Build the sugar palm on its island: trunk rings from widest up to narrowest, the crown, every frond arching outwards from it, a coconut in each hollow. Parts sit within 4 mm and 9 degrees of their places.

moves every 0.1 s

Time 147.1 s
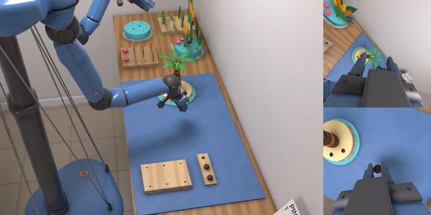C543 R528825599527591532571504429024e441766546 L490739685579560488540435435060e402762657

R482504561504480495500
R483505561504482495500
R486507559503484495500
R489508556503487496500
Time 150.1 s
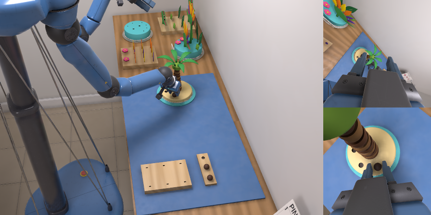C543 R520833634523587544589500454030e448761559 L491739685579560488540435435060e402762657

R498483472500503502507
R502484457499507503500
R508488445498511504500
R513493440497515505500
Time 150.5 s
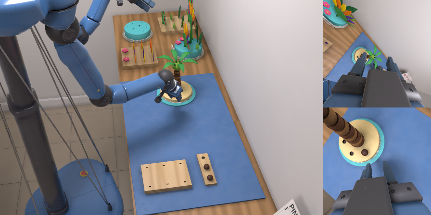C543 R522827614524589540582503443037e441765550 L490739685579560488540435435060e402762657

R515497439497517505500
R517500439497518505500
R519502439497519505500
R520503438496521505500
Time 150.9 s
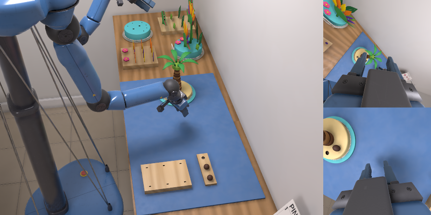C543 R530827587527592529563506422037e439766544 L491739685579560488540435435060e402762657

R520504438496522504500
R520504439497522503500
R521504439497522502500
R521504439497522502500
